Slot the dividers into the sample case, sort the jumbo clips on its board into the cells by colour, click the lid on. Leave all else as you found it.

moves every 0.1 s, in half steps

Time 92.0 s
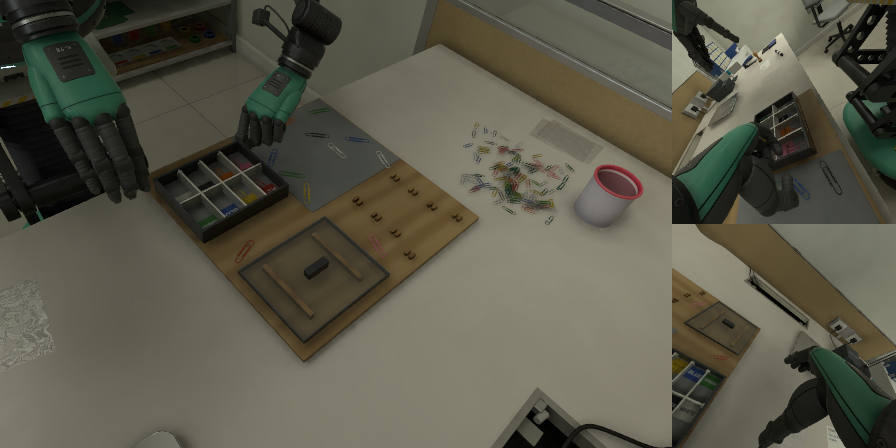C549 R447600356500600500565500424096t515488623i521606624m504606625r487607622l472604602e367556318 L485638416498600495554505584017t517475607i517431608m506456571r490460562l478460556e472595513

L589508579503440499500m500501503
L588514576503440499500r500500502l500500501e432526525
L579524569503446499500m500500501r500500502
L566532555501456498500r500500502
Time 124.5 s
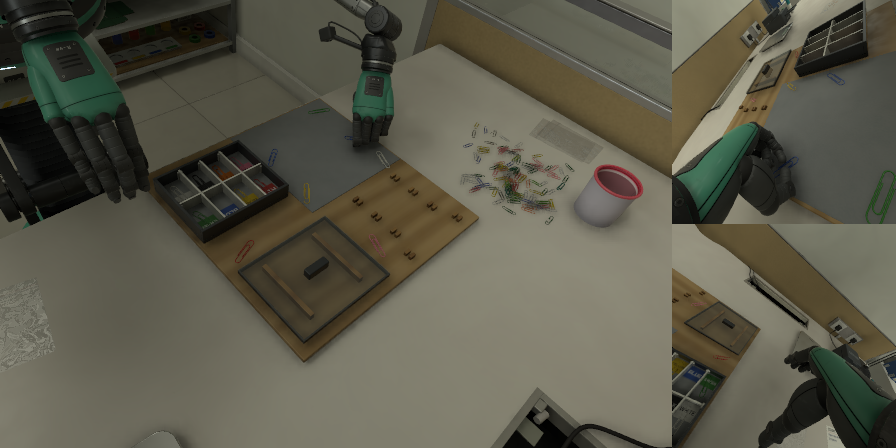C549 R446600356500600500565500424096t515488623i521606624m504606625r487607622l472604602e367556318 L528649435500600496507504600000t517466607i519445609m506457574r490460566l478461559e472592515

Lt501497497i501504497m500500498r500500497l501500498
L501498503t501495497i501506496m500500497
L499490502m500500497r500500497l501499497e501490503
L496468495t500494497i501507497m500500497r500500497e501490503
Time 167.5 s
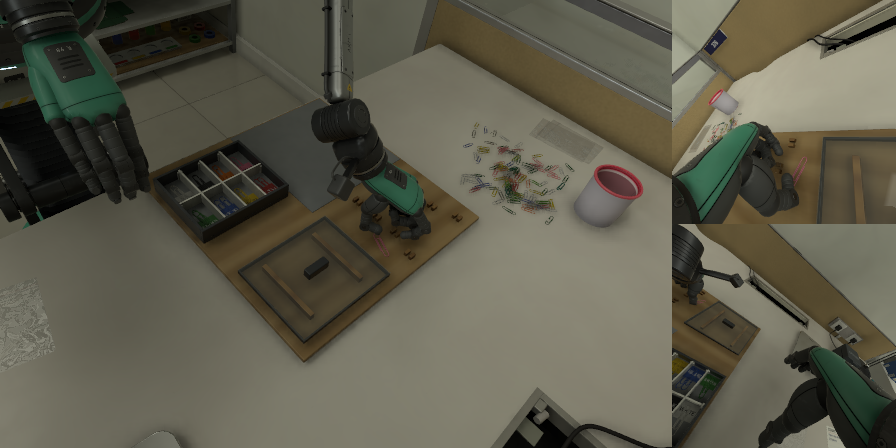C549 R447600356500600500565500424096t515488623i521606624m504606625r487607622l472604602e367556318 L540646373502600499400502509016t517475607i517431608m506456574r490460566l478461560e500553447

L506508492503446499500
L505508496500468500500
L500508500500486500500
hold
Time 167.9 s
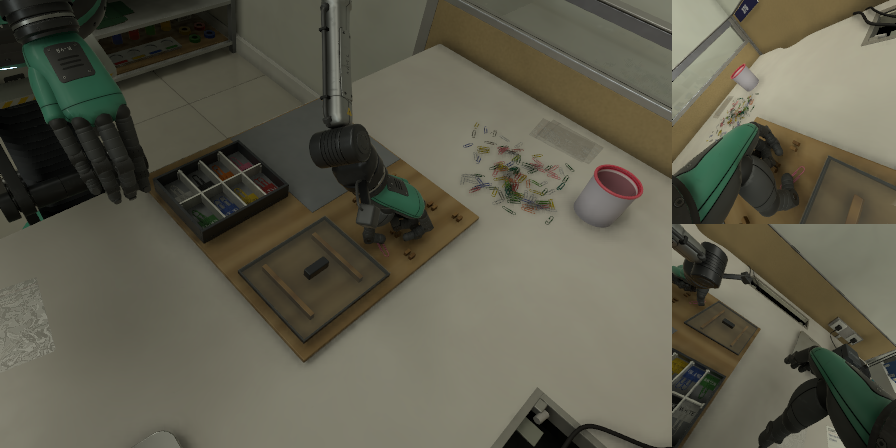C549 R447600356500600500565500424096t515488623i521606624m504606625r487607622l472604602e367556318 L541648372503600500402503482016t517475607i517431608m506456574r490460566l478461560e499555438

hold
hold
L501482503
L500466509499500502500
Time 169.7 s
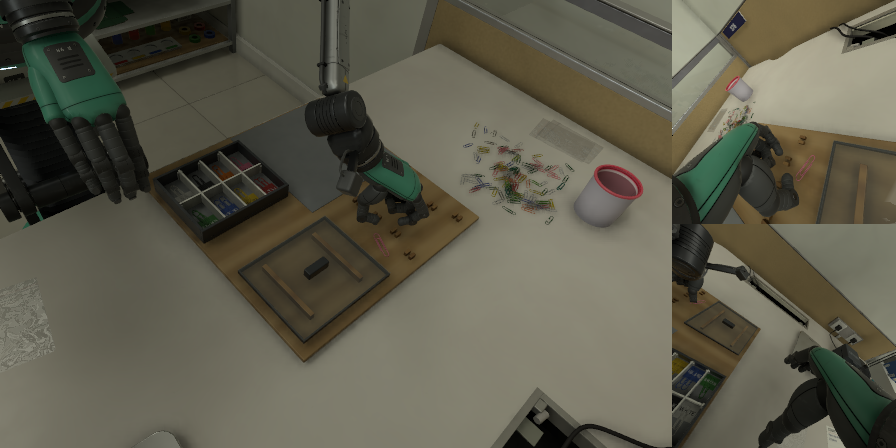C549 R447600356500600500565500424096t515488623i521606624m504606625r487607622l472604602e367556318 L537643374502600500400502503016t517475607i517431608m506456574r490460566l478461560e500551447

L491536484499520497500
L495516493498510499500
L498506499
L502500501
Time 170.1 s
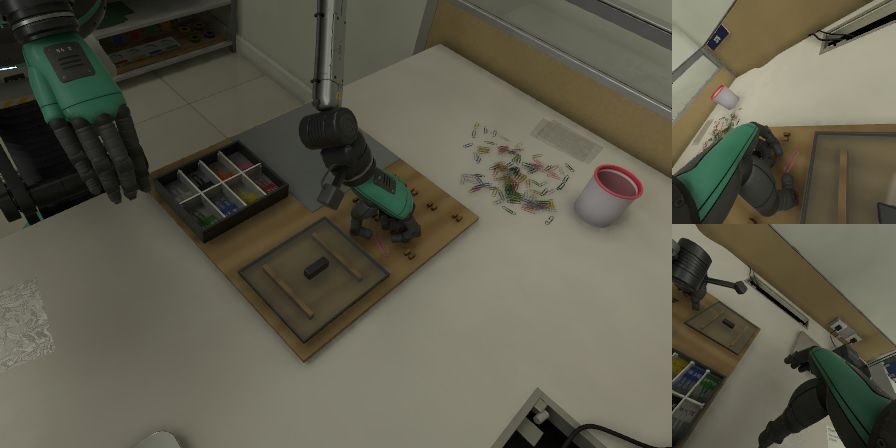C549 R447600356500600500565500424096t515488623i521606624m504606625r487607622l472604602e367556318 L536648372503600499401503513016t517475607i517431608m506456574r490460566l478461560e500553446

hold
hold
hold
L500508500t500495500i500505500
L500516500
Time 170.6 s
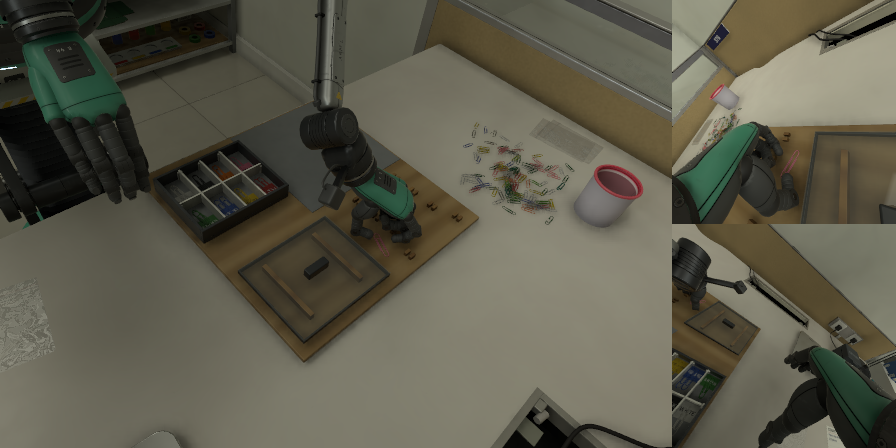C549 R447600356500600500565500424096t515488623i521606624m504606625r487607622l472604602e367556318 L536648372503600499401503512016t517475607i517431608m506456574r490460566l478461560e500553446

L500516500i501505500
L502510501i501506500
Lt500499500
Lt500498500i500505500
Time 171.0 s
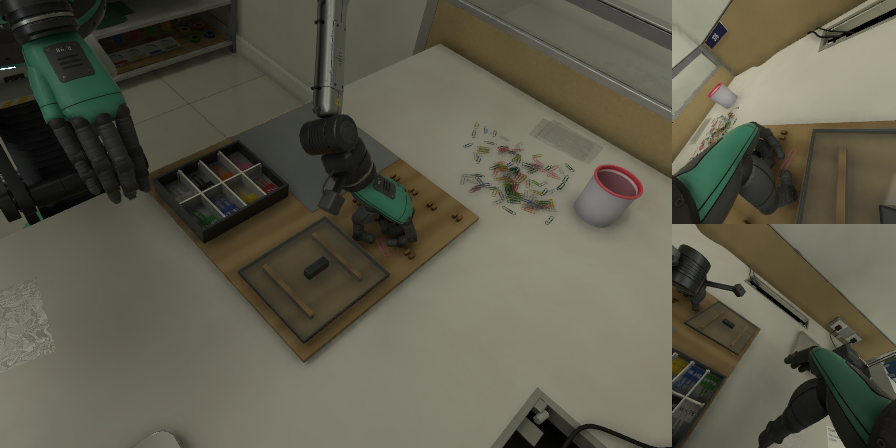C549 R447600356500600500565500424096t515488623i521606624m504606625r487607622l472604602e367556318 L536651372503600499401503512008t517470606i518439608m506456574r490460566l478461560e500554445

Lt500497500i500506500
Lt500496500
Lt500496500i501505500
Lt500496500i501505500
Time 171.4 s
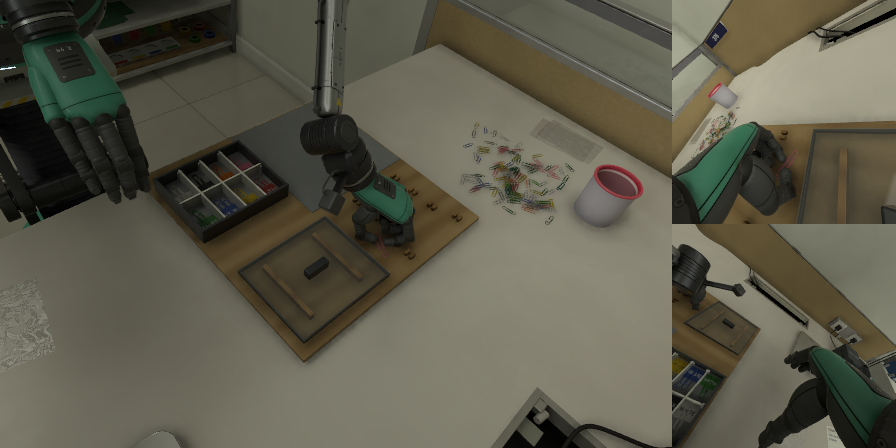C549 R447600356500600500565500424096t515488623i521606624m504606625r487607622l472604602e367556318 L537651372503600499401503512002t517467606i519444608m506456574r490460566l478461560e500554445

Lt500496500i501505500
Lt500501500i500501500
Lt500499498i500503498m500500499r500500499l500500499
L497500501t501497497i501504497m500500497r500500497l501500498
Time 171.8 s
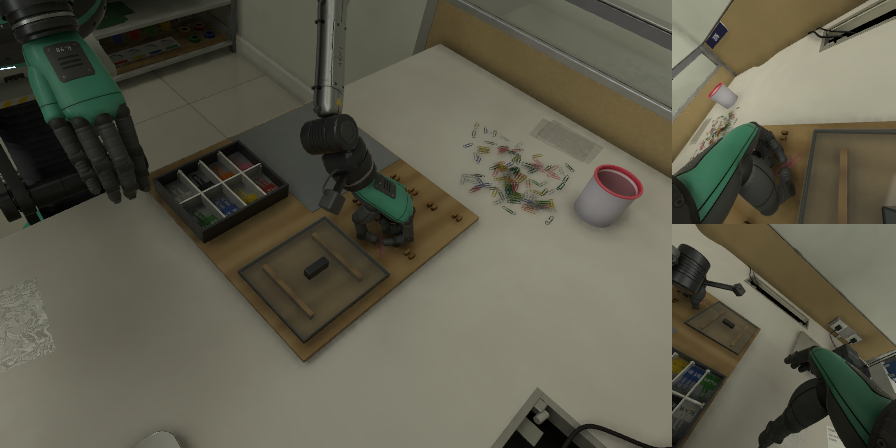C549 R447600356500600500565500424096t515488623i521606624m504606625r487607622l472604602e367556318 L537651372503600499401503512000t517466607i519446608m506456574r490460566l478461559e500554445

L497490501l501500497
L491466504500506500500i501505498m500500497r500500497
L485436508500516500500t500496498m500500497r500500497l500500497
L470416518501532498500i501506496m500500497r500500497
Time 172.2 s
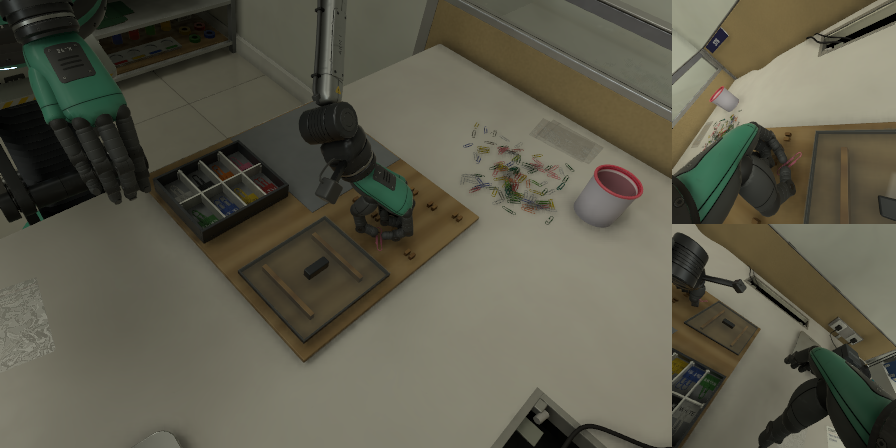C549 R447600356500600500565500424096t515488623i521606624m504606625r487607622l472604602e367556318 L535645373503600499401503517000t518465606i519445609m506456570r490460562l479461556e500551449

L453416529500552500500
L436430539500570500500t500494498i501508495m500500497r500499497l501499498
L427446543502580501500
L423460543502584501500
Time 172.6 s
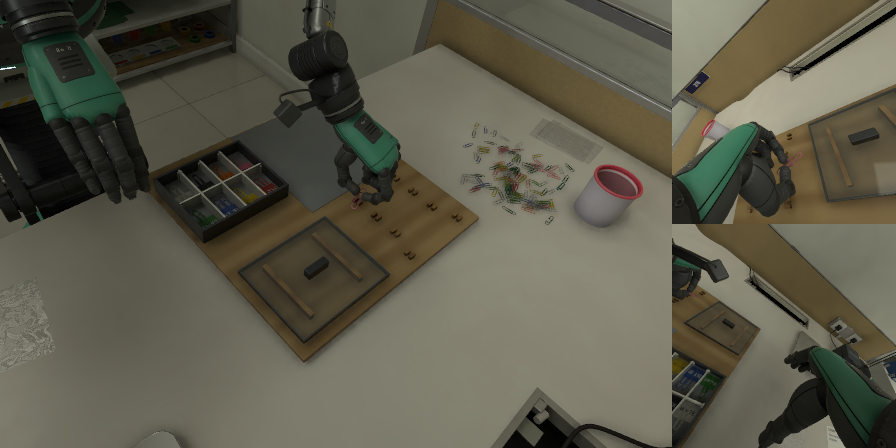C549 R447600356500600500565500424096t515488623i521606624m504606625r487607622l472604602e367556318 L524630380503600498418503557000t518465606i519446609m506456567r491460559l479460554e498547473

L423470543502586501500m500500497r499499498l500499498
L422480545502586501500
L419488545501586503500
L417496542501588503500m500499498r500499499l500499499e465652579
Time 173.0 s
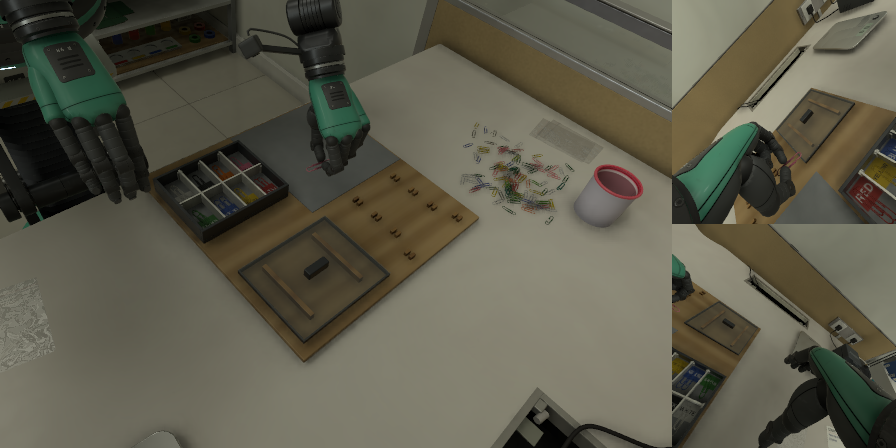C549 R447600356500600500565500424096t515488623i521606624m504606625r487607622l472604602e367556318 L510625387502600497456504590000t518466607i519446609m507456564r490459557l479459552e492562496

L417502542501590503500e463648553
L418508543501590503500
L419516545501590503500r500499499
L420524544501588503500
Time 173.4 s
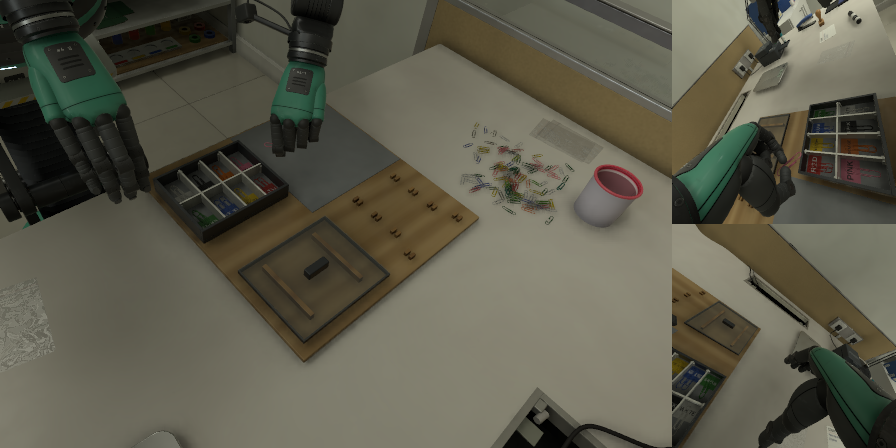C549 R447600356500600500565500424096t515488623i521606624m504606625r487607622l472604602e367556318 L492626397500600496523504597000t518466607i519446609m507455562r490458556l478458551e486586504

L422534545502586501500
L429548539502578501500
L441564534504566502500
L462564525504546502500
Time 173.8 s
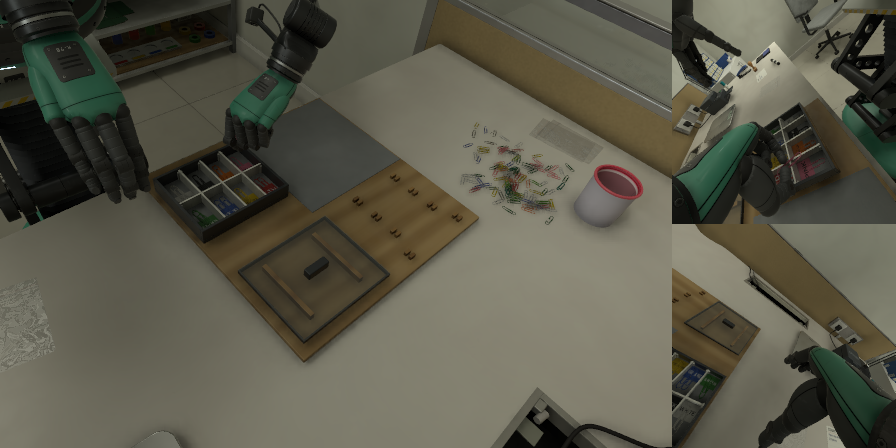C549 R447600356500600500565500424096t515488623i521606624m504606625r487607622l472604602e367556318 L478635404498600496570504572000t518466607i519446609m507455562r490457556l478458551e486587503

L481548515502524501500
L492528507e503492499
L498512504e500496500
hold
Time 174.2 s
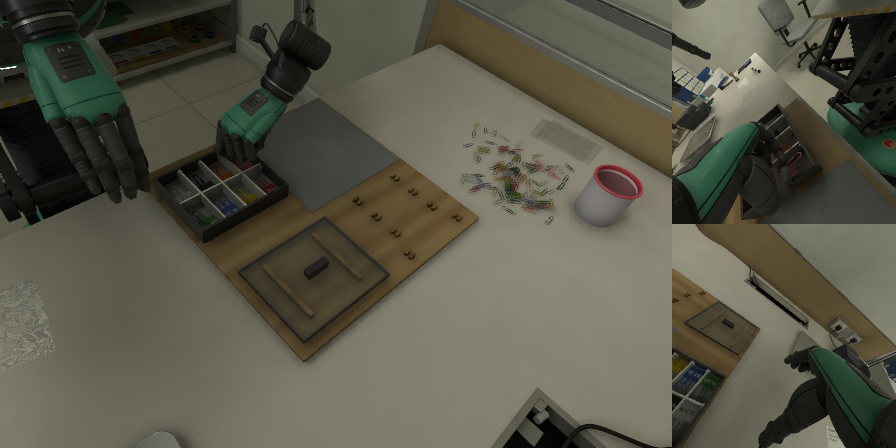C549 R447600356500600500565500424096t515488623i521606624m504606625r487607622l472604602e367556318 L475642406497600497577504564000t518466607i519446609m507455562r490457556l478458551e487585502

hold
hold
hold
Rr500499500
Ri501500500m501500500r500480501l501492504
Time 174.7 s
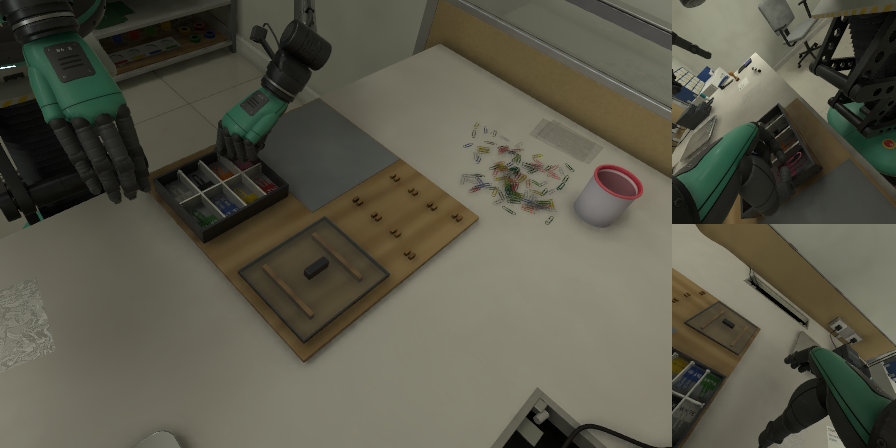C549 R447600356500600500565500424096t515488623i521606624m504606625r487606622l472604602e367556318 L475642406497600497577504564000t518466607i519446609m507455562r490457556l478458551e487586502

Ri502500500m502500500r501448487l503463506
Rr502437457l507439486
Ri502500500r502457447l506446461
Rr502485460l505472455
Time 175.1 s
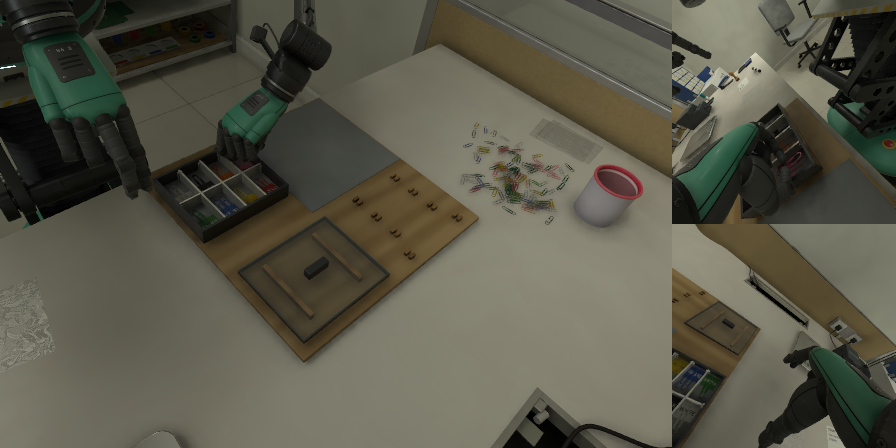C549 R447600356500600500565500424096t515488623i523605624m506606625r489540576l479539580e367556318 L475642406497600497577504564000t518466607i519446609m507455562r490457556l478458551e487586502

Rr501499486l501496473
Rr500500498l500500491
R502500501t500502501i500494501m500497500r500500497l500501495 Lt499495498i501506496
R518508500t500508501i500489501m500492500l500500496 L498500499t500498500i501502499
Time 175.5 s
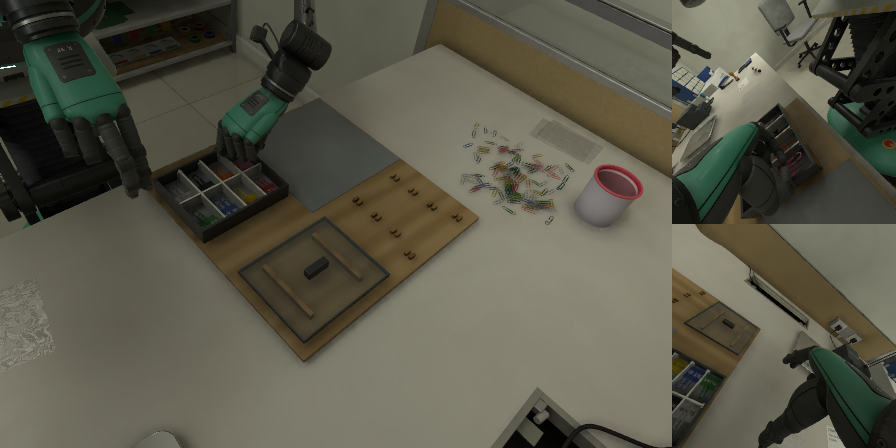C549 R447600356500600500565500424096t515489623i524602625m506605625r490540568l479539562e367556318 L475642406497600497577504564000t518466607i519446609m507455562r490457556l478458551e487586502

R539520498t500511501i500486501m500488500 L498502499t500501500i500499500
R570534496t500512501i500488500m500488500 L500500500t500502500i500498500
R595546496500498500500t500512500i500489500m500488500 L502496501t500503500i499497500
R613554497t500512500i500489500m501488500 L505486503500496500500t500504500i499494500m500501502r500501502l500501501
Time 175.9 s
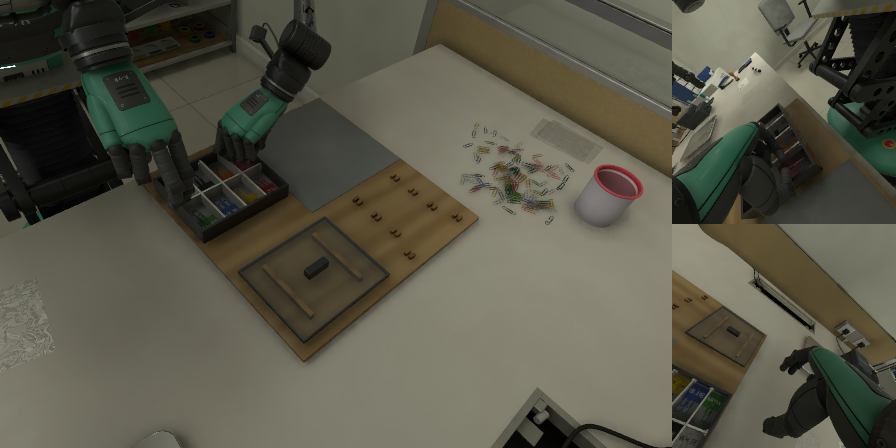C549 R462607355499600500565501424069t515504625i524586626m506589625r490540566l479539560e376559321 L475641406497600497577504564004t518468607i518444609m507455562r490457556l478458551e487586502

R620558496500498500500t500512500i500489500m501488500 L512476507500492500500t500508500i499489499m500501507r500501504l501502503
R623560495501498498500t500512500i500489500m500488500 L530462516500480500500t499509501i499488499m500502507l501502506
R623562495501496498500t500511500i500493500m500488500 L551450527502468501500t499506500m500501507r500501506l500501504
R622562497t500510500i500494500m500495500 L568440538503456499500t499501500m500500505
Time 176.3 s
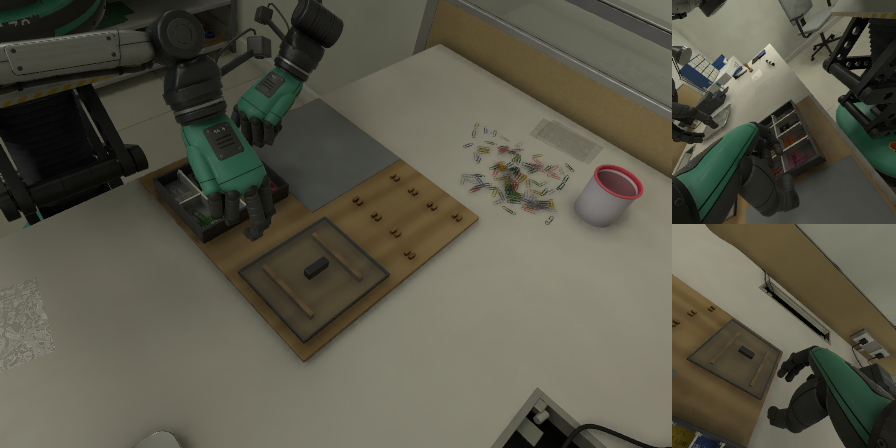C549 R486620354498600501567502425041t515518624i524574626m506574625r490540566l479539560e393565331 L483633410498600497565504576017t517476607i517431608m507457571r490459562l478460556e481592506

R620560496499496497500t500502500i500496500m500495500e574558573 L575436542504454497500t500499499m500500504r500501505l500500502
R609560495499496497500t500503500m500497500e567562579 L579434544503454499500r500500502
R593558495t500502499i500497499 L581434543503456499500r500500502
R565544496499498497500t501512498i499494499m500494499r500501498l500500498 L583434544503458499500l500500502
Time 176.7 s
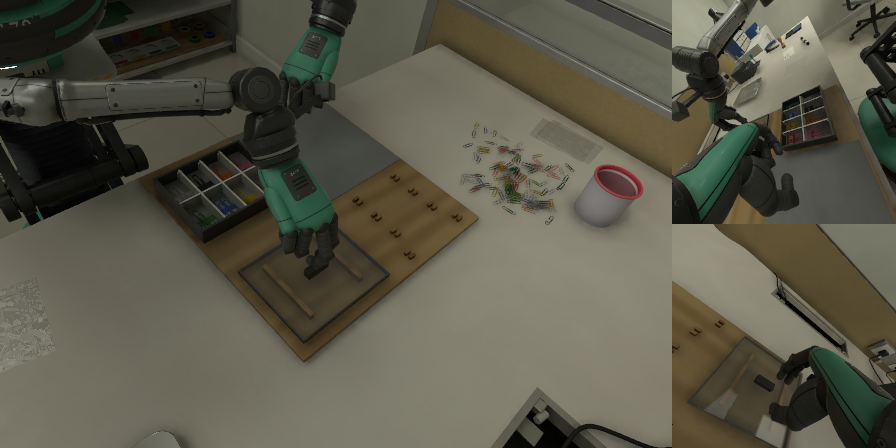C549 R507631353498600501568502427033t515522624i524569625m506571625r490540566l479539560e407575346 L499621418499600498538502592016t517475606i517431608m507457574r490460565l478460558e475598510

R538532500t500501500i500499500m500499500r500501500l500500499 L582434546503462499500e504490502
R516518500t500506499i500498500m500496499r500500499l500500499 L578436541503470499500
Rt499496501i500504500m500502500r500500501l500500501 L569442537503478499500
R501500498i500503500 L554456526503488499500l501501500
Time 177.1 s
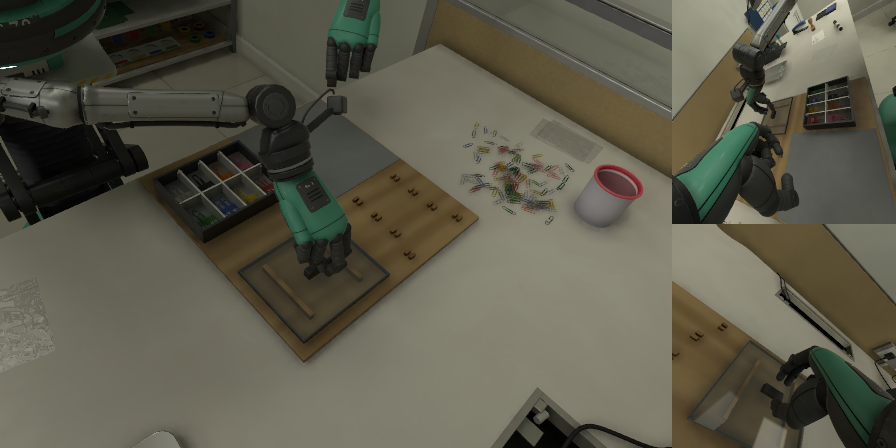C549 R510635353498600501569502427027t515526624i523569625m506568625r490540565l478539559e410578353 L514609426499600499519501598016t517475606i517431608m507457574r490460566l478460559e476596509

L539470521501494498500
L519484510
L507492504
hold
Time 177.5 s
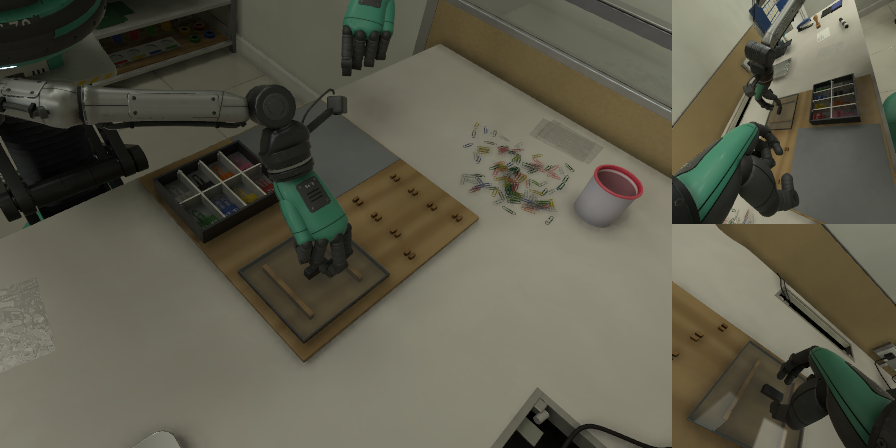C549 R510635353499600501569501427032t515524624i524570625m506570625r490541566l478539560e410578352 L518606428500600500518500598016t517475606i517431608m507457574r490460566l479461559e478594509

L500500500
hold
R500508500t500505500i500496500m500496500
R500524500
R500536500t500505500i500496500m500496500
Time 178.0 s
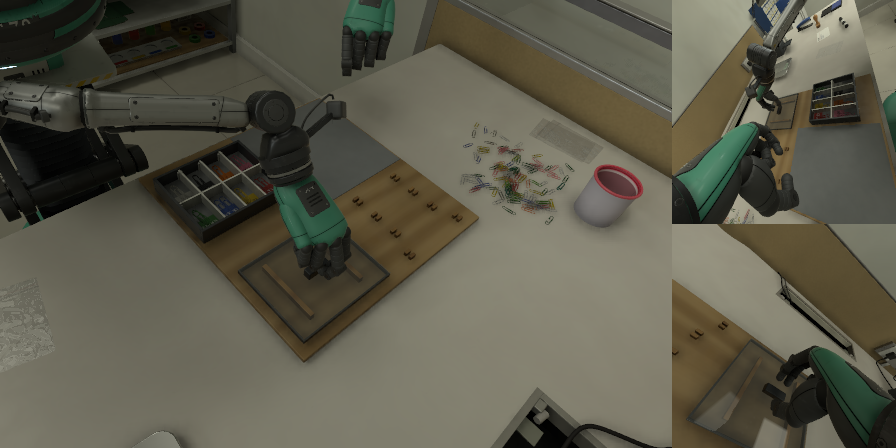C549 R510638353499600501569501427024t515528624i524567625m506567625r490541566l478539560e410579353 L518606428500600500518500598016t517475606i517431608m507457574r490460566l479461559e478594509

R500532500t500505500i500496500m500496500
R500520500t500504500i500496500m500496500
R500508500t500504500i500496500m500496500
Rt500504500i500496500m500496500
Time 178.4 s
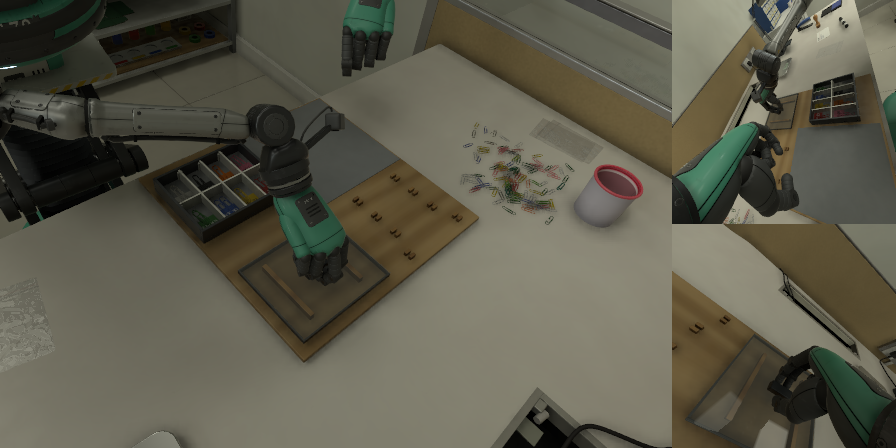C549 R511641352499600501569501427016t515532624i524563625m506563625r490541566l478539560e410581354 L518606428500600500518500598016t517475606i517431608m507457574r490460566l479461559e478594509

Rt500504500i500496500m500496500
Rt500504500i500496500m500495500
Rt500499500m500501500
Rt501508497i499497499m500497498r500500499l501500499
Rt502517494i499494498m499494497r500500497l501500497
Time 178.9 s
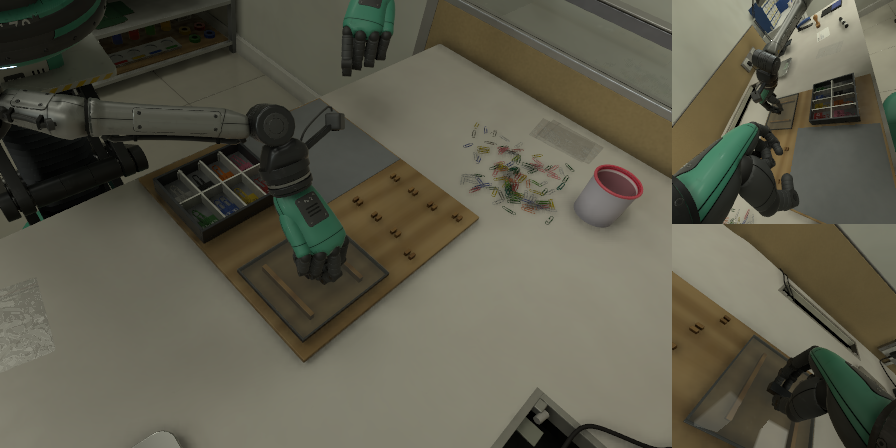C549 R511641352499600501569501427012t515533625i524559626m507560625r490541566l478539560e411581354 L518606428500600500518500598016t517475606i517431608m507457574r490460566l479461559e478594509

Rt502523491i498491496m499490495
Rt502521492m499491496r500500497
Rm500490496r500500497l501501497
hold
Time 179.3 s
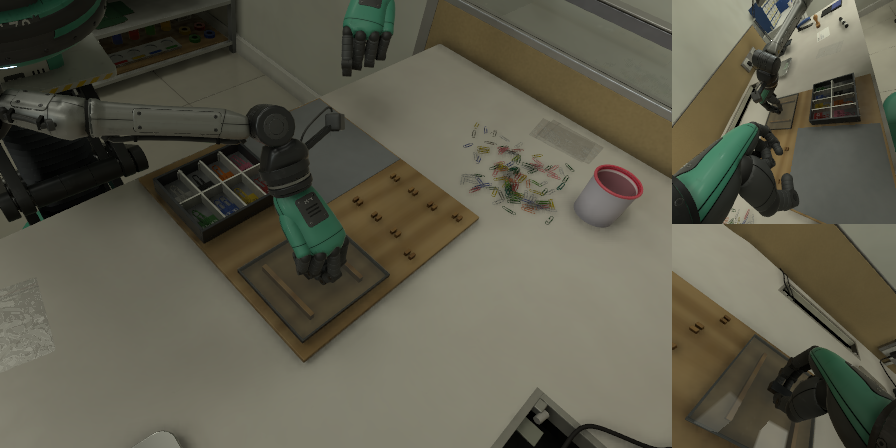C549 R511641352499600501569501427009t515536624i523560625m506560625r490540563l479539557e411581354 L518606428500600500518500598016t517475606i517431608m507457574r490460566l479461559e478594509

R500490500i499490497r500500497
R497480501r500500497l500500498
R487464511
R472452528r500501497l500500498
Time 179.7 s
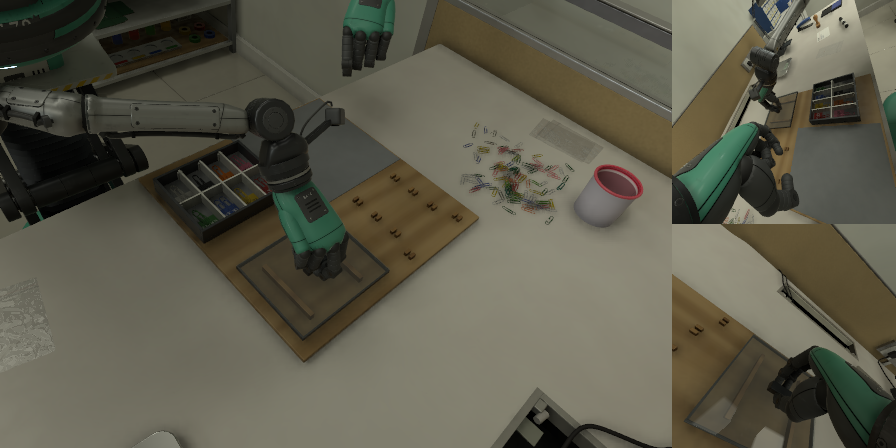C549 R510638353499600501568501427009t515536624i524559625m507560625r490540559l479540553e410579352 L518606428500600500518500598016t517475606i517431608m507457574r490460566l479461559e478594509

R446452551
R424462571
R409474583r499501499l500501499
R407482586e477494467
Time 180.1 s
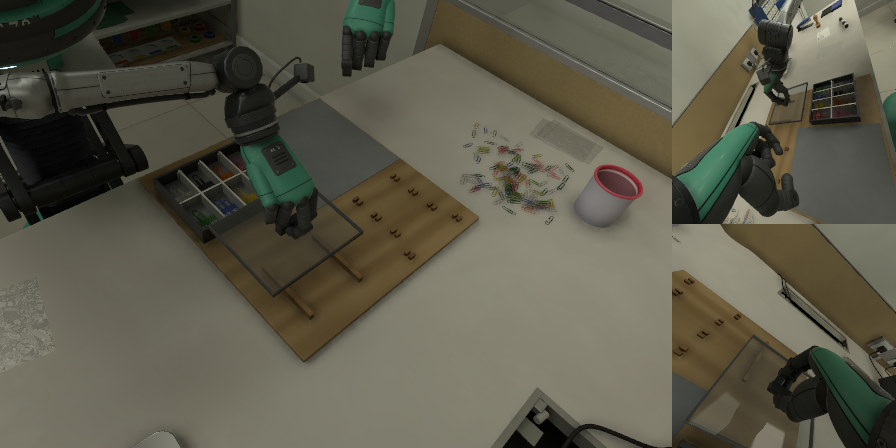C549 R497631366500600500569501427009t515536624i524559625m507560625r490541557l479540552e404574343 L518606428500600500518500598016t517475606i517431608m507457574r490460566l479461559e478594509

R406492588e483502477
R407498586r500501499l500501499
R412504580
R424508571
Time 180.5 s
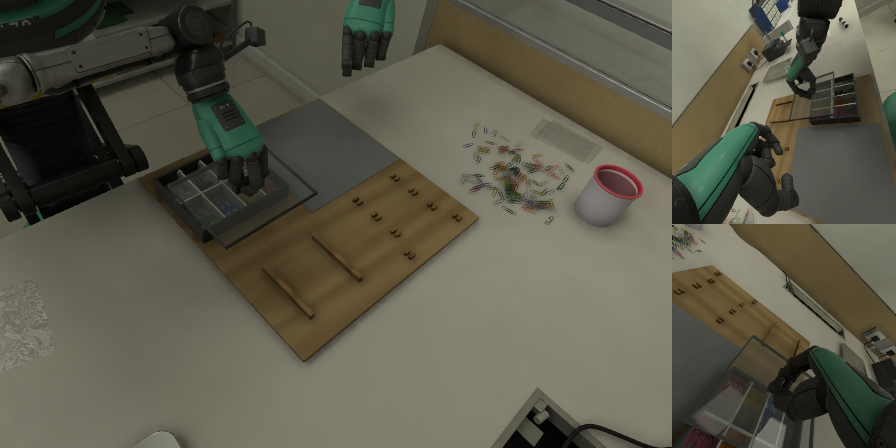C549 R479630383500600500569501427009t515536624i524559625m507560625r490542556l478542551e402574340 L518606428500600500518500598016t517475606i517431608m507457574r490460566l479461559e478594509

R444512554
R463514535e502526505
R482510517e500534504
R492506507e498530504
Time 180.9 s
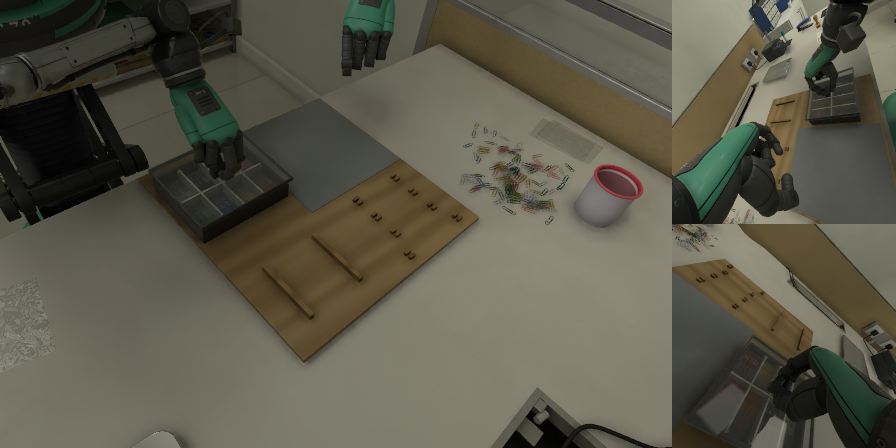C549 R470632391499600501569501427009t515536624i524559625m507560625r490543556l478542551e402579340 L518606428500600500518500598016t517475606i517431608m507457574r490460566l479461559e478594509

hold
hold
R500500500
hold
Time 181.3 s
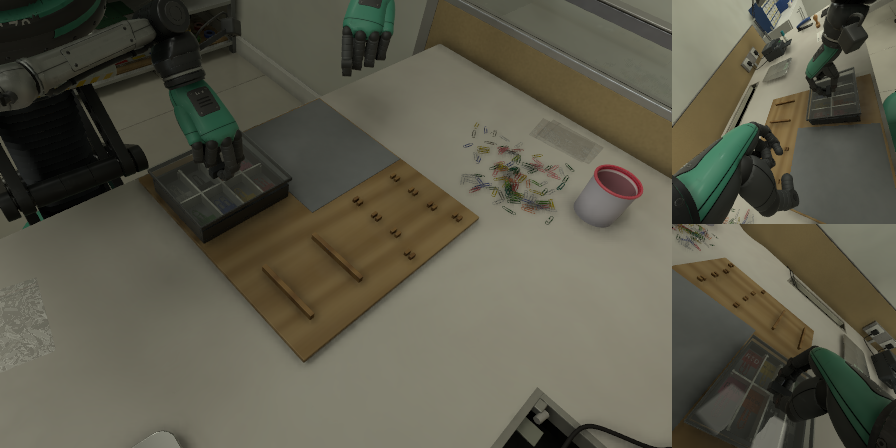C549 R470633391499600501569501427009t515536624i524559625m507560625r490543556l478542551e402580341 L518606428500600500518500598016t517475606i517431608m507457574r490460566l479461559e478594509

hold
hold
R499506506492500498500
R498512512484502496500
R498514512
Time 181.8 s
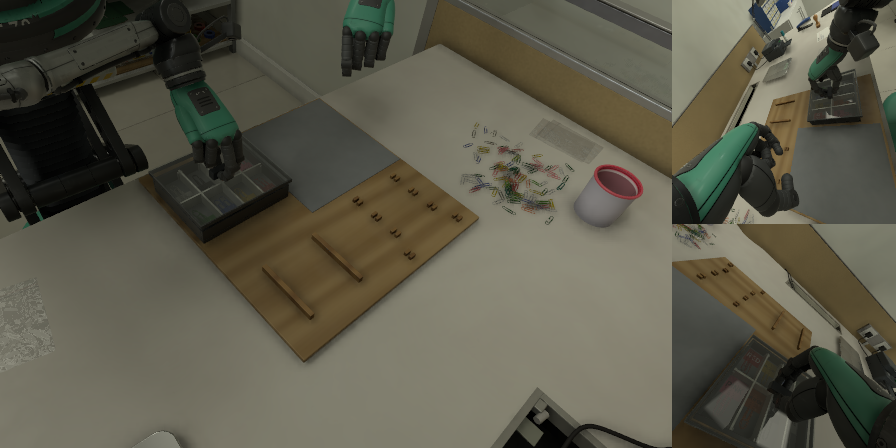C549 R470635392500600494568496427009t515536624i524559625m507560625r490543556l478542551e404580343 L518606428500600500518500598016t517475606i517431608m507457574r490460566l479461559e478594509

R500508504495500497500
R498504495e496512498
R498502490e492518494
R499502488e492522494
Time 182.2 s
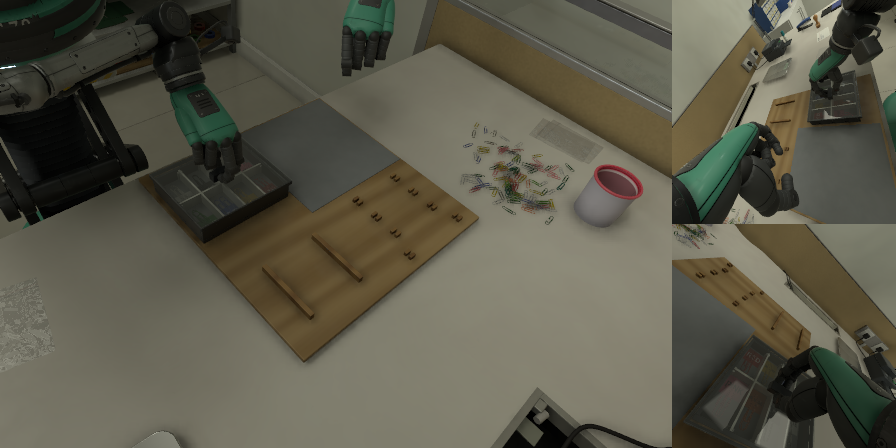C549 R470635391501600493568495427009t515536624i524559625m507560625r490543556l478542551e404582343 L518606428500600500518500598016t517475606i517431608m507457574r490460566l479461559e478594509

R498502490502500501500e492520494
R499504493504500500500
R498504495506500501500
R499504497506500501500
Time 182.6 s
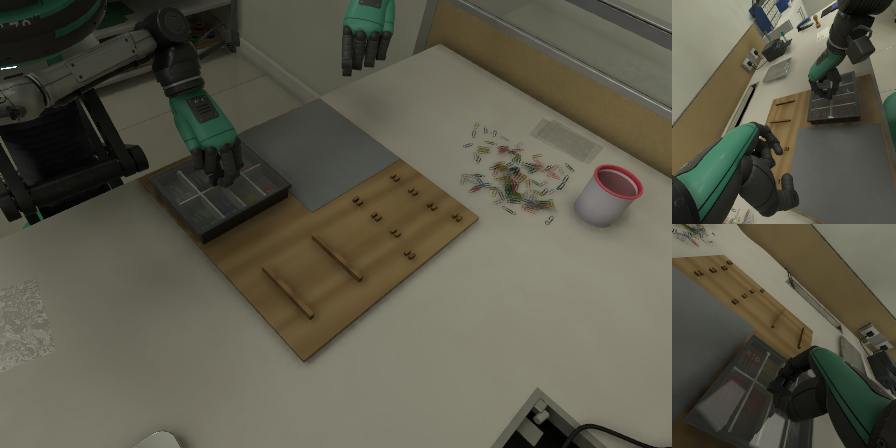C549 R470637390500600497568497427009t515536624i524559625m507560625r490543556l478542551e402585342 L518606428500600500518500598016t517475606i517431608m507457574r490460566l479461559e478594509

hold
R501502498
hold
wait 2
R498506499
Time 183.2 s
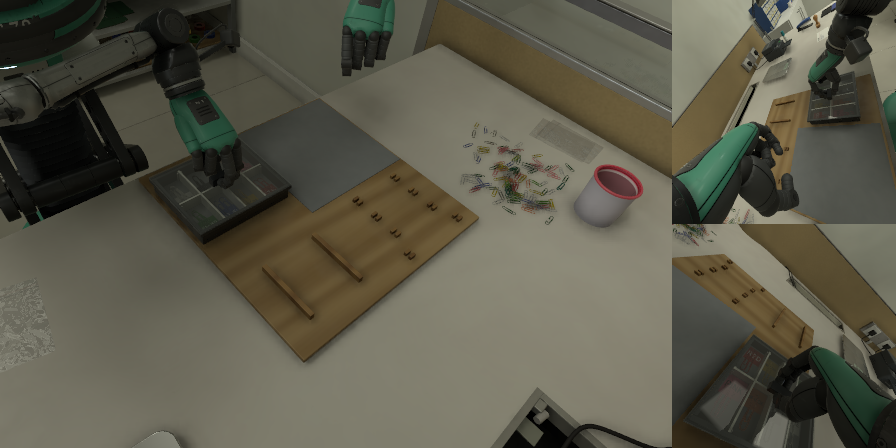C549 R470637390500600497568498427009t515536624i524559625m507559625r490543556l478542551e402585341 L518606428500600500518500598016t517475606i517431608m507457574r490460566l479461559e478594509

R498512499
R499516497
R499522497
R499526497
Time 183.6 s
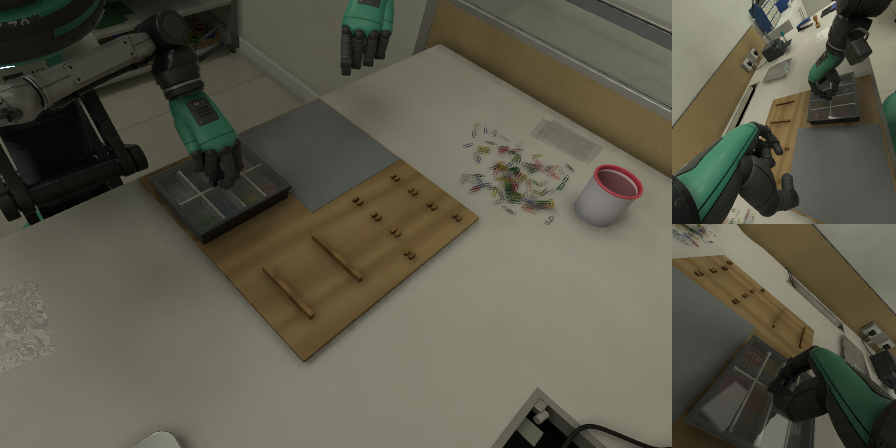C549 R470637390501600497568497427008t515536624i524559625m507559625r490543556l478542551e401585341 L518606428500600500518500598016t517475606i517431608m507457574r490460566l479461559e478594509

R499528497
R499530497
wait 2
R499518497
R499508497
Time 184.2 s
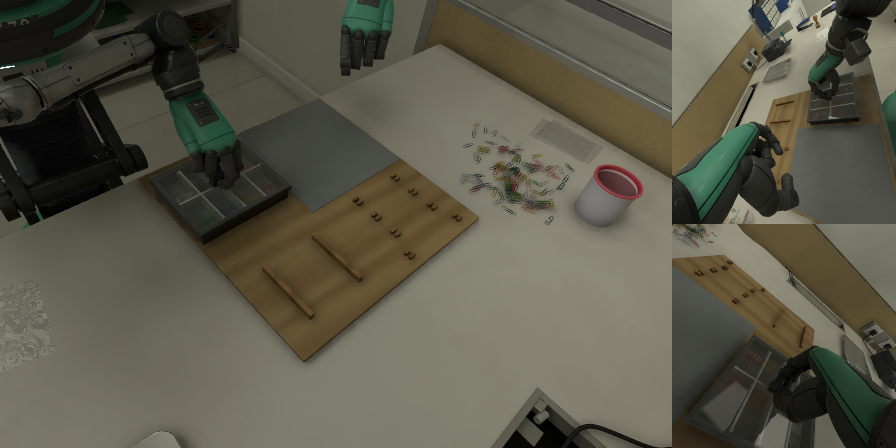C549 R470637390501600498568498427008t515536624i524559625m507559625r490543556l478542551e401585341 L518606428500600500518500598016t517475606i517431608m507457574r490460566l479461559e478594509

R499500497
R499494497
R499492497
hold
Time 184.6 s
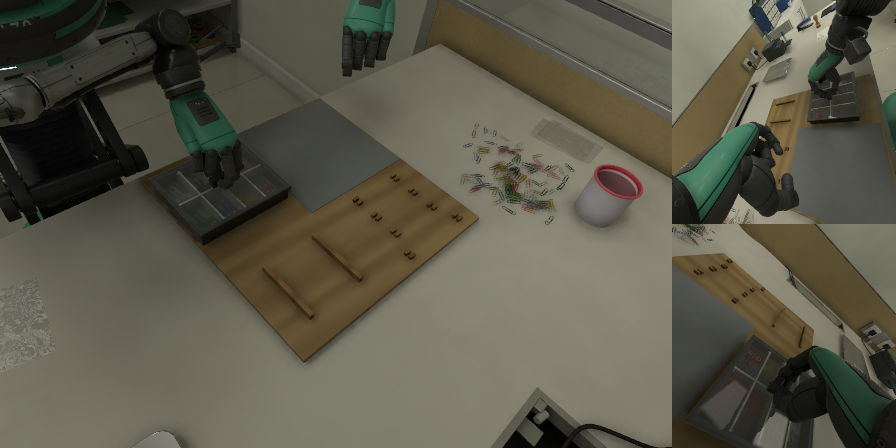C549 R470637390500600497568498427009t515536624i524559625m507560625r490543556l478542551e402585341 L518606428500600500518500598016t517475606i517431608m507457574r490460566l479461559e478594509

hold
hold
R499498502
R499500502
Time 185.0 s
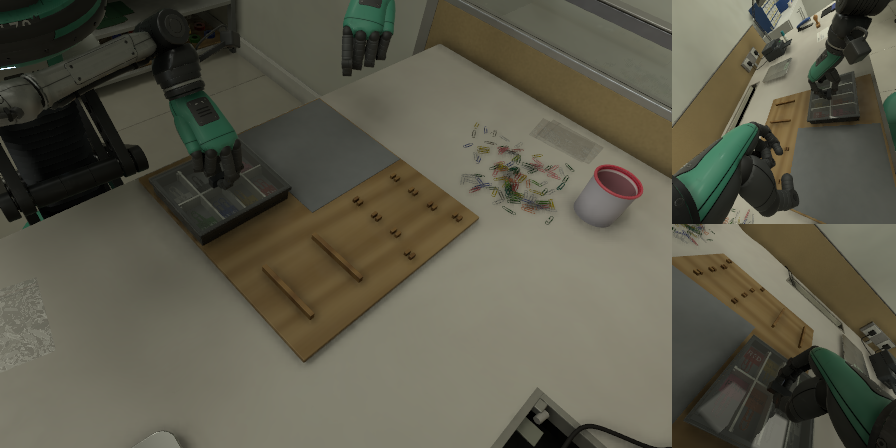C549 R470637390500600497568498427009t515536624i524559625m507560625r490543556l478542551e402585341 L518606428500600500518500598016t517475606i517431608m507457574r490460566l479461559e478594509

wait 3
R499500502t501510497i499495498m499495498
Rt501500500i500499500m500499500
Rt500499500i500501500m500501500
R499498502t500499500i500502500m500502500
R500488500t500498500i500502500m500502500
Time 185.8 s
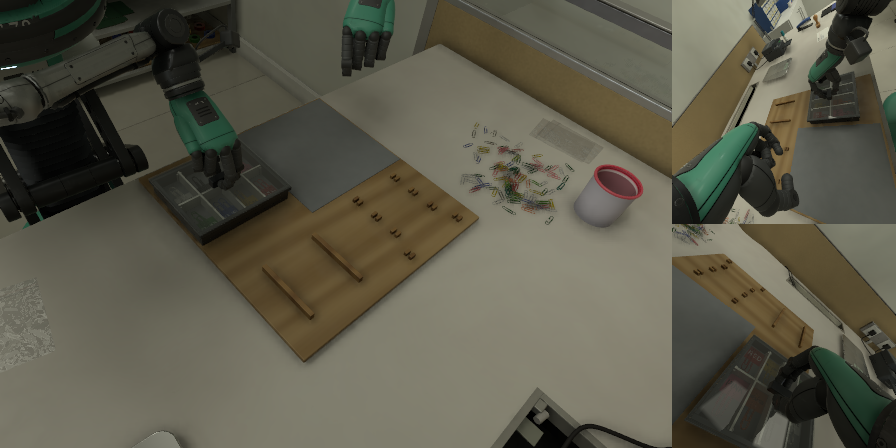C549 R470637390500600497568498427013t515534624i524562626m507562626r490543556l478542551e402585341 L518606428500600500518500598016t517475606i517431608m507457574r490460566l479461559e478594509

R496474498t500497500i500503500m500502500
R486450488502500501500t500491500i500508500m500508500r500500503l500499503
R470430475t500486500i500513500m500513500r500499503e479444466
R450412453504500502500t500483500i500516500m500516500r500498507l501498506e458410446
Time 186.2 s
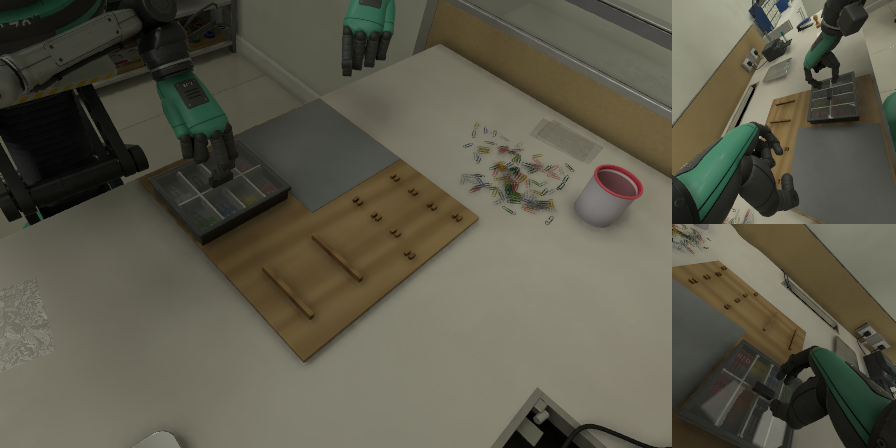C549 R466626387500600498568499427034t515523624i524572626m507572626r490542558l478541553e400579338 L518606428500600500518500598016t517475606i517431608m507457574r490460566l479461559e478594509

R434406440504500502500t500484500i500515500m500515500r500499504l500499503e437398435
R433414439t500489500r500499503e428414439
R440428448504500502500r500500502l500500502e432444453
R456448463m499502500
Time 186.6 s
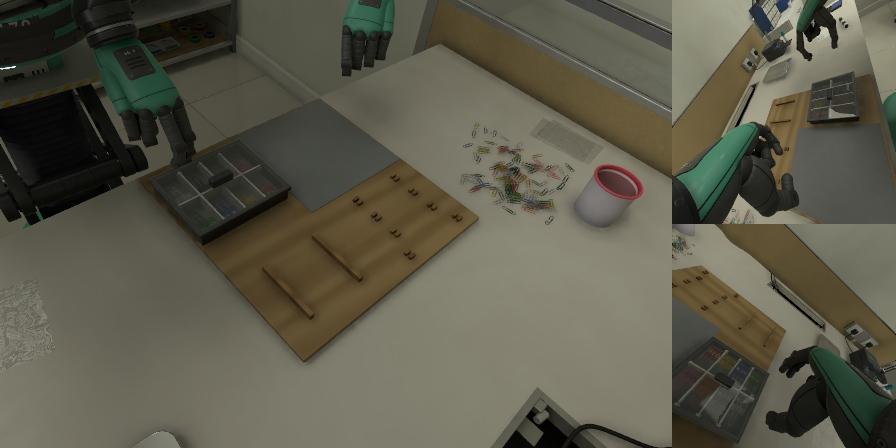C549 R453610376500600501568501427059t515510624i524584626m507584626r490541563l478540557e387563326 L518606428500600500518500598016t517475606i517431608m507457574r490460566l479461559e478594509

R470468475r500500502
R486484488r500500502l501500502
Rr500500502
hold
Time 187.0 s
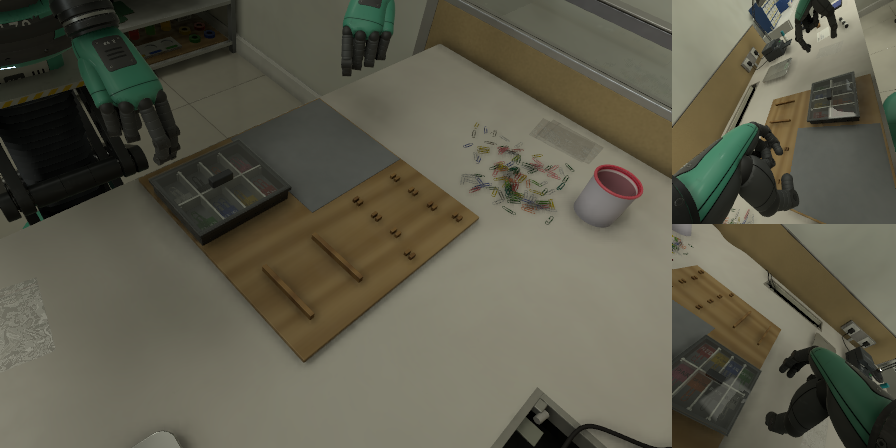C549 R451607374499600501568501427060t515509624i524584626m506585626r490541565l479540559e382561324 L518606428500600500518500598016t517475606i517431608m507457574r490460566l479461559e478594509

Rl500499501
hold
hold
hold
